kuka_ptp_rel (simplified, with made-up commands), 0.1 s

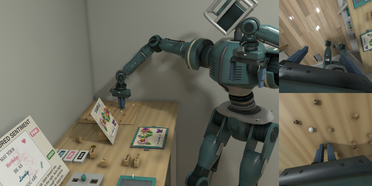R joints 5 97 -55 69 -60 47 -61, 234 -694 22, 0 -2 -100, 42 -91 2, 12. L joints 124 60 -84 119 -56 111 -113, 319 239 408, 0 0 -100, 0 -100 0, 110. Torso joints 404. Base. Camera 1398 903 790, -60 -73 -33, -76 65 -4

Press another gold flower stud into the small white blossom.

R: PTP_REL {A1 0.10, A2 2.00, A3 0.02, A4 2.17, A5 0.42, A6 0.16, A7 1.14}
R: GRIP(0.0)
